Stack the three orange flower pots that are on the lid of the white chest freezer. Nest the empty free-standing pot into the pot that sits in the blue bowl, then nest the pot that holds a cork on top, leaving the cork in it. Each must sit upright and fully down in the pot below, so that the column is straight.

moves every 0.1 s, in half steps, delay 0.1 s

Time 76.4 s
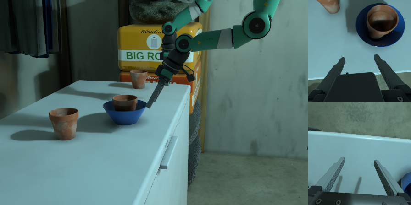C516 R516585631500600500480500402080e559481626 L496585542453588510520500598080e582513524

hold
R488496519501490504500 L496496501
R468492546506476513500 L490492503500500502500
R447484588513456522500 L477482505501500506500
R434478625523438529500 L463472508501500508500
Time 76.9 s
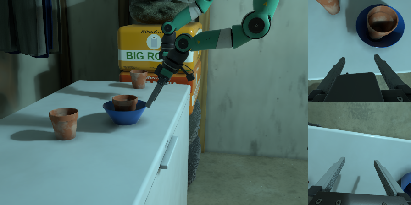C516 R512584637494600502491502400080e560482628 L495583542452587510520500598080e581513524

R439476638527434527500e532530548 L455464509503500510500
R456478626528440522500e546548538 L455464509503500510500
R475482606526450515500 L461466507503500508500
R484484595527456513500 L463468508501500508500
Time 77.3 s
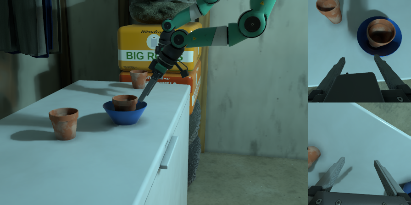C516 R504581658479597512524517404080e565487635 L488578544447584511520500598080e578512525

R491482610533450510500 L454460511501500510500
R504480633543440509500 L444448511502500514500
R522478652554432505500 L434436514504500517500
R541478658559430499500 L434432514504500517500
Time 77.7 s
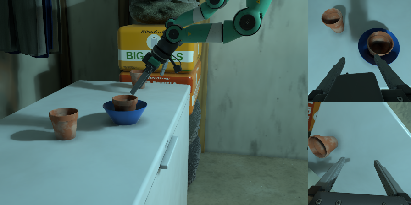C516 R504577678468592523551537423080e573493641 L479570546442580512520500598080e574510526

R560480652564430490500 L438436513502500514500
R577480644567432482500 L446442512502500514500
R597482631568434474500 L459454509503500512500
R612484621568438468500 L469466506
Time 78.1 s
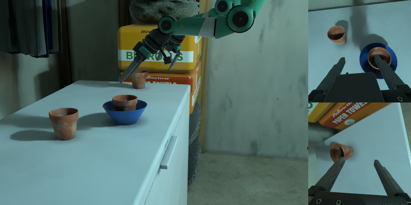C516 R515574702462583541578553466080e585501644 L470560548436575514521500598080e569508527

R628486604567440462500 L481478504501500506500
R640488590566442454500
R645490570563448449500
R641492552557454449500
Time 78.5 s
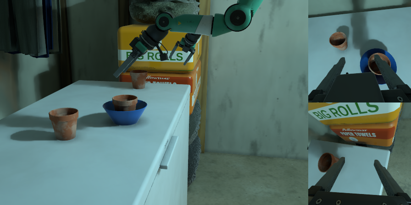C516 R537572718464573558593536512080e600509641 L467557548434574514521500598080e568507527

R623494533546462453500
R601496518535472460500
R565498510522482472500
R534498504
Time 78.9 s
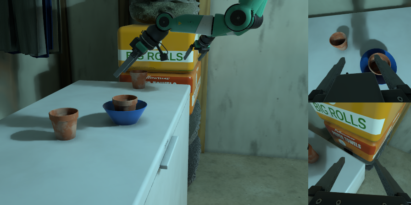C516 R555571722469567567593508535080e610513634 L467557548434573514521500598080e568507527

hold
R504500500502500498500
hold
hold
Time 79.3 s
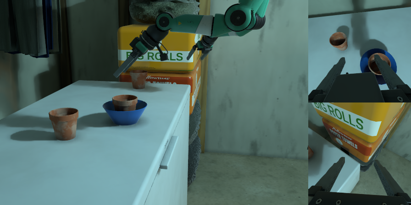C516 R557571723470567568593505536080e611513633 L467557548433573514521500598080e568507527

hold
B500501502
B502505510
B505511524
B508518540
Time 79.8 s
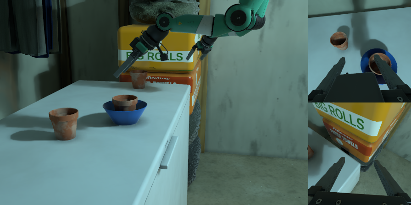C516 R554571721469567568592505538080e608513632 L467557545433573513519500598080e568507524

B510525555
B511530566
B512534573
B513535576
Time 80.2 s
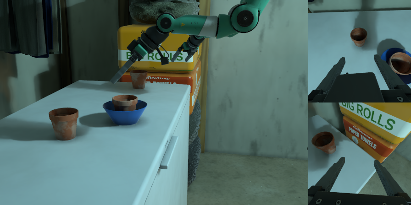C516 R524571700458567562585505552080e590513619 L467557512432573502503500600080e570507507

B513535575
B512533571
B511529564
B509524553
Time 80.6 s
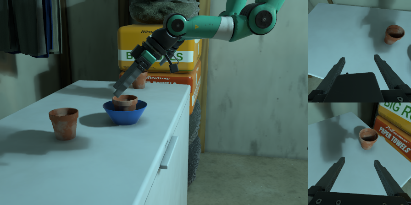C516 R492571666447567552573505569080e574513601 L474557470433573488482500598080e576507487

B507517539
B504510523
B502504511
B504504512
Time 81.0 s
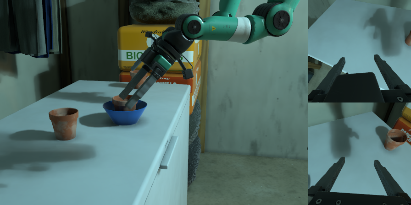C516 R479571647442567546565505575080e568513594 L481557451435573482473500596080e580507480

R500500500 B510508525
B516513542
B521518556
B524521567
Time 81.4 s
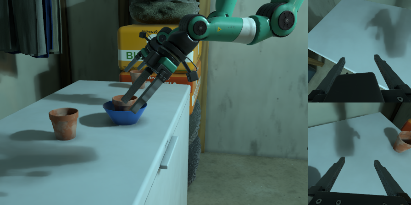C516 R467571633438567541559505581080e559513584 L486557437436573476465500594080e582507472

B527524574
B528525577
B527525576
B525523571
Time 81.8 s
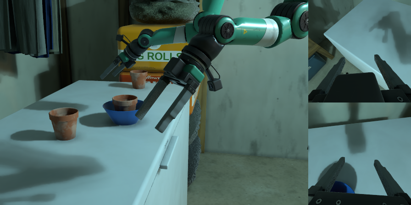C516 R443571590431567528541505591080e542513562 L501557403443573463446500584080e589507457

B523520563
B519516551
B514512537
B508507522
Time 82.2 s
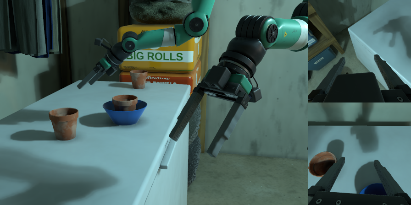C516 R430571553427567516525505597080e534513543 L519557378449573454433500574080e596507447

hold
hold
hold
hold
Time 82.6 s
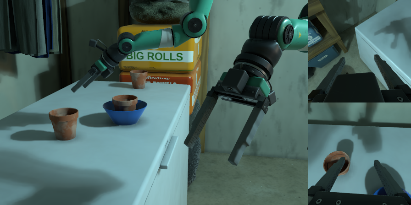C516 R429571548427567514523505597080e533513542 L523557375451573453431500572080e597507446

hold
B501501504
B505503517
B510505533
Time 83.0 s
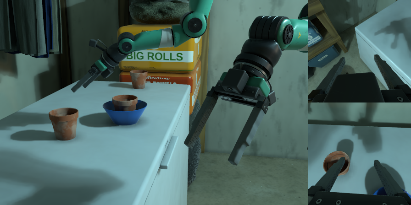C516 R429571545427567512521505598080e533513540 L524557374452573452430500571080e597507446

B513506542
B511506538
B506504522
hold
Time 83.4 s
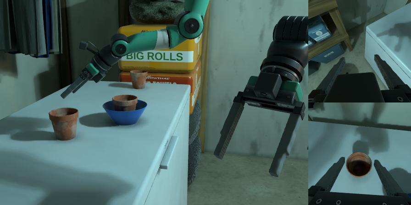C516 R424571524426567505511505599080e528513530 L537557363456573448423500564080e602507443

hold
hold
hold
hold
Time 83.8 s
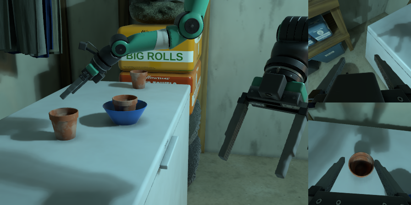C516 R424571524426567505512505599080e528513530 L536557364456573448423500564080e602507443

hold
R497500508500502500460
R496502520500506500460
R489504541500512498460
R485512559499516496460
R482530564499518496467
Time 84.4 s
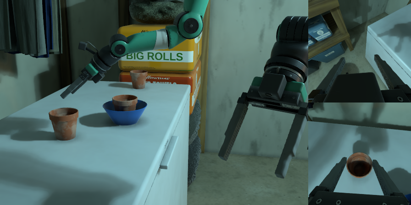C516 R423571528426567508515505599056e526513531 L536557364456573448423500564080e602507443

R485548561499518496500
R491564543500514496500
R495570526500510498500
R499566512
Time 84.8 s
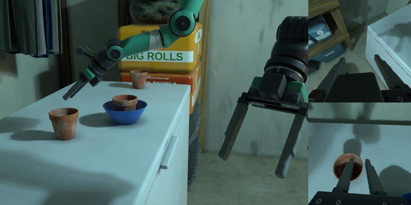C516 R421579537429569514525505597030e519510532 L536557364456573448423500564080e602507443

R500556504
R500540500
R500528498
hold
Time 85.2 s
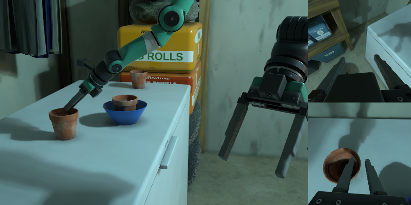C516 R420588539429569515526505596030e511506531 L536557364456573448423500564080e602507443

hold
hold
R500502500500500498470
hold
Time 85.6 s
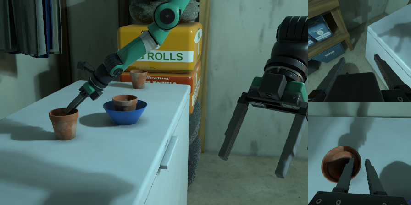C516 R421590538429569515526505596030e509506531 L536557364457573448423500564080e602507443

hold
hold
hold
hold
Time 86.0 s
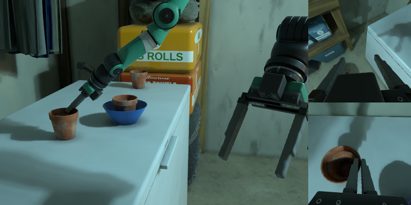C516 R421590538430569516526505596007e509505531 L536557364457573448423500564080e602507443

hold
hold
R500484502
R502468502
R507440507
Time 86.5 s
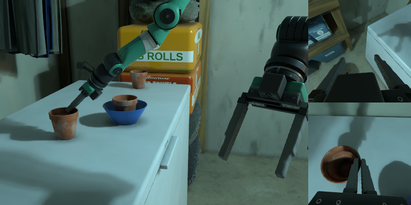C516 R421588539430570516526504596006e512507531 L536557364457573448423500564080e602507443

R517416510498502502500
R536402522498504502500
R556400537500508502500
R578412558500512502500
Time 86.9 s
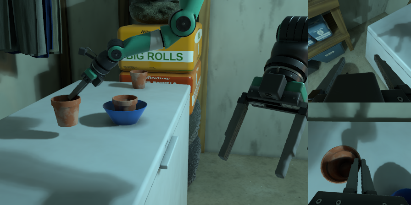C516 R426574542430570516528505596006e527513533 L536557364457573448423500564080e602507443

R594430570500516502500
R605450581500520502500
R611466584502524502500
R612478586502526500500
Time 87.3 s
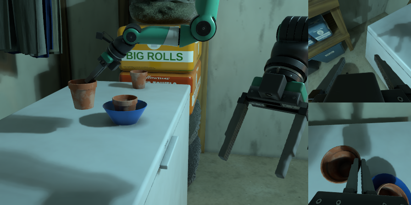C516 R442564553432570522537506593006e544516534 L536557364457573448423500564080e602507443

R614486589502530500500
R616492589500532500500
R616496589500534500500
R607498582500532500500
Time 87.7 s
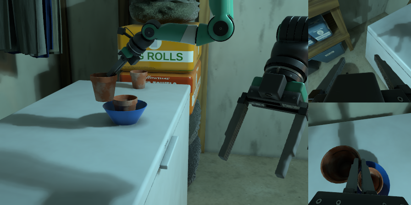C516 R461562567436570533551506586006e559515530 L536557364457573448423500564080e602507443

R592498572502530500500
R570498555502526500500
R550500538500520500500
R530500522500512500500
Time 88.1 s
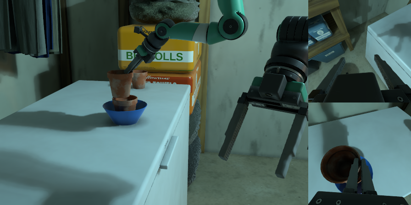C516 R474562577442570542563505577006e565514526 L536557364457573448423500564080e602507443

R515500512
hold
hold
R500500500
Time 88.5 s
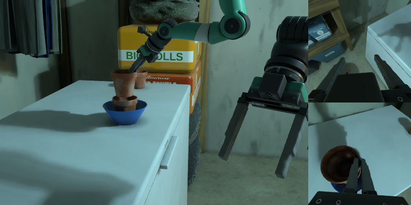C516 R476562578443570544565505576006e565513525 L536557364457573448423500564080e602507443

hold
R500502500
R500506502
R500516504
R498534504500500500500
R500550502500500498500
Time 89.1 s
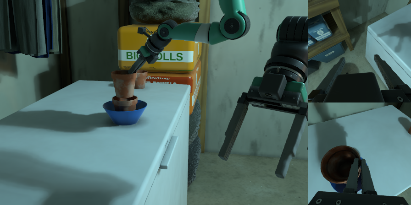C516 R476564579443570544565505576006e565513525 L536557364457573448423500564080e602507443

R500560500
R500562500
R500558498
R500550498
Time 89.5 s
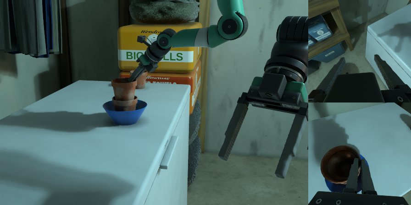C516 R476573579444570544565504576006e563514526 L536557364457573448423500564080e602507443

R500540498
R500530500
R500520500
R500512500
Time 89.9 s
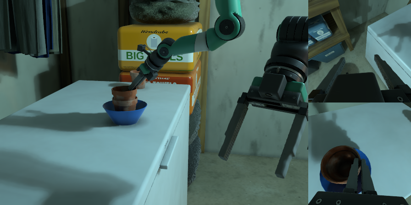C516 R476580579444570544565504576006e561514527 L536557364457573448423500564080e602507443

R500506498
hold
hold
hold
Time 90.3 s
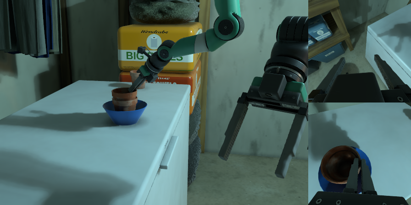C516 R476581579444570544565504576006e561514527 L536557364456573448423500564080e602507443

R500502500500500498540
R500500500500500498540
R500500500500500498540
R498498500500500500540
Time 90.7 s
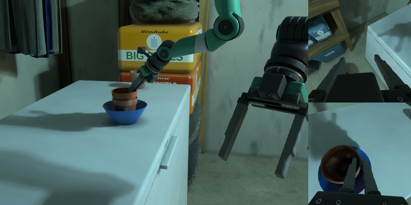C516 R476581579444570544565504576029e561514527 L536557364457573448423500564080e602507443

R498498500500500500540
R498500500500500500536
R500500500
hold
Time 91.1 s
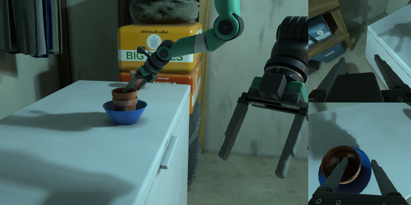C516 R475581579444570544565504576078e561514527 L536557364457573448423500564080e602507443

hold
hold
R500488500
R498474502
R485450510502498500500
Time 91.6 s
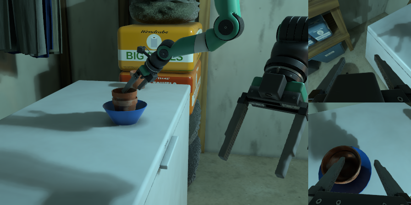C516 R475580579444570544565504576080e561514527 L536557364457573448423500564080e602507443

R467436522504498500500
R438438543508496501500
R414454558510494501500
R401474566512492501500
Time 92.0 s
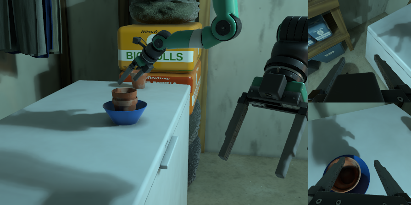C516 R467570584443569545563501577080e556515529 L536557364456573448423500564080e602507443

R399486566512492501500
R410496558512492501500
R425502549510494501500
R447506536
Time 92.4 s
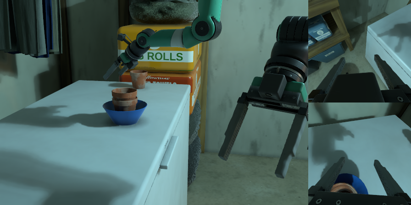C516 R452569595441565547560496580080e541516537 L536557364456573448423500564080e602507443

R467508524504498500500
R482506512
hold
hold
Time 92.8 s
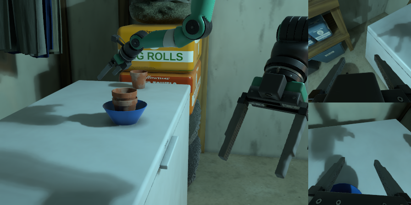C516 R447570598440564548559495580080e536515540 L536557364456573448423500564080e602507443

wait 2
B496498500
B488494500
B479489500
B470485500
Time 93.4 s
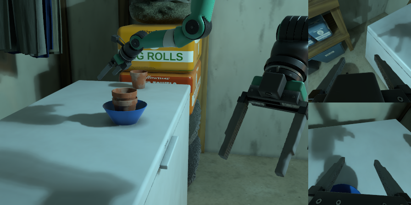C516 R448570601440564548559495580080e537515544 L537557367456573448423500564080e603507447

B462481500
B455477500
B449474500
B444471500
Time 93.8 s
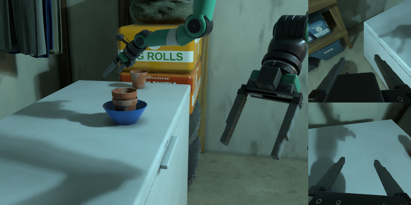C516 R452570618440564548559495580080e542515563 L541557384457573448423500564080e607507466

B439469499
B436467499
B434467500
B434466500
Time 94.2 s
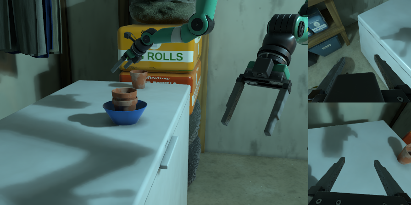C516 R458570646440564548559495580080e548515591 L547557412456573448423500564080e613507494

B434467500
B436467500
B440469500
B444471500
